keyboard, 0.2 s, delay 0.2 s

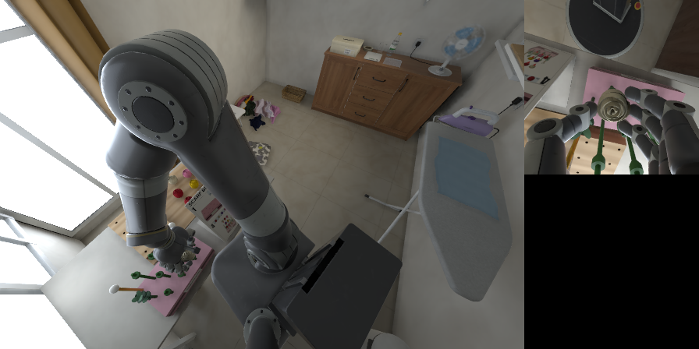R -295 725 136, 0 100 -2, -29 -2 -96, 48, tips 0 -34 176, 30 29 178, 0 37 178, -30 23 176. Base. Camera 1695, 0 82 57, 100 0 0

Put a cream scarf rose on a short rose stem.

> a1 f4 w1 x15
